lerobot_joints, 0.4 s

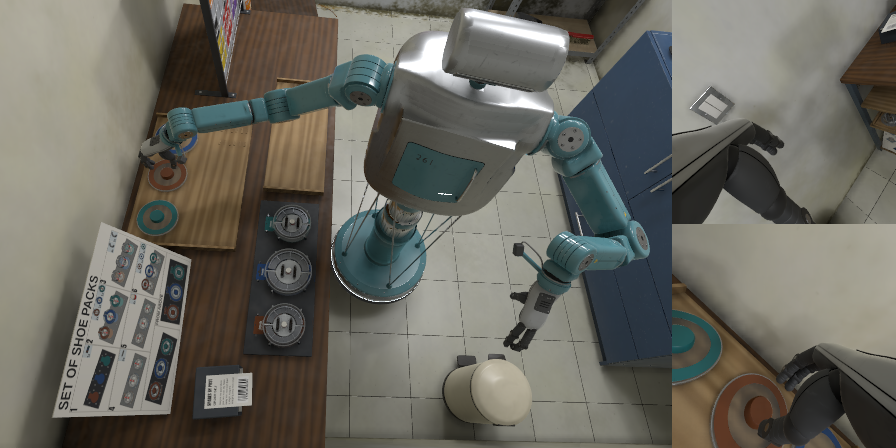R joints -7 44 51 68 19 -62 26, 223 -795 73, 0 -1 -100, 26 -97 1, 50, tips 15 15 125, 24 79 126, 6 80 125. L joints 49 53 -35 129 47 -97 51, 445 251 270, 0 0 -100, -100 0 0, 96, tips 15 12 123, 21 -106 124, 4 -106 125. Torso joints 409. Base. Camera 766 -179 1176, -43 -3 -90, -27 96 9
{"right_j1.pos": -7.5, "right_j2.pos": 43.8, "right_j3.pos": 51.1, "right_j4.pos": 68.0, "right_j5.pos": 19.3, "right_j6.pos": -62.1, "right_j7.pos": 26.4, "right_grip.pos": 52, "right_thumb_x.pos": 15.2, "right_thumb_y.pos": 14.8, "right_thumb_z.pos": 124.7, "right_index_x.pos": 24.0, "right_index_y.pos": 79.5, "right_index_z.pos": 125.6, "right_middle_x.pos": 6.2, "right_middle_y.pos": 79.7, "right_middle_z.pos": 125.2, "left_j1.pos": 48.7, "left_j2.pos": 52.7, "left_j3.pos": -35.0, "left_j4.pos": 129.4, "left_j5.pos": 47.1, "left_j6.pos": -97.1, "left_j7.pos": 51.2, "left_grip.pos": 100, "left_thumb_x.pos": 15.2, "left_thumb_y.pos": 12.0, "left_thumb_z.pos": 123.1, "left_index_x.pos": 21.2, "left_index_y.pos": -105.7, "left_index_z.pos": 124.2, "left_middle_x.pos": 4.1, "left_middle_y.pos": -106.2, "left_middle_z.pos": 125.3, "t1.pos": 409.1, "forward.pos": 0.0, "left.pos": 0.0, "turn_left.pos": 0.0}

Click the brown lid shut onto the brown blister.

{"right_j1.pos": -7.0, "right_j2.pos": 43.4, "right_j3.pos": 50.5, "right_j4.pos": 66.8, "right_j5.pos": 18.8, "right_j6.pos": -60.6, "right_j7.pos": 26.5, "right_grip.pos": 52, "right_thumb_x.pos": 15.3, "right_thumb_y.pos": 14.6, "right_thumb_z.pos": 124.7, "right_index_x.pos": 24.0, "right_index_y.pos": 79.5, "right_index_z.pos": 125.5, "right_middle_x.pos": 6.2, "right_middle_y.pos": 79.8, "right_middle_z.pos": 125.1, "left_j1.pos": 48.8, "left_j2.pos": 52.6, "left_j3.pos": -35.0, "left_j4.pos": 129.4, "left_j5.pos": 47.1, "left_j6.pos": -97.1, "left_j7.pos": 51.2, "left_grip.pos": 100, "left_thumb_x.pos": 15.2, "left_thumb_y.pos": 12.0, "left_thumb_z.pos": 123.1, "left_index_x.pos": 21.2, "left_index_y.pos": -105.7, "left_index_z.pos": 124.2, "left_middle_x.pos": 4.1, "left_middle_y.pos": -106.2, "left_middle_z.pos": 125.3, "t1.pos": 409.1, "forward.pos": 0.2, "left.pos": 0.2, "turn_left.pos": 0.0}
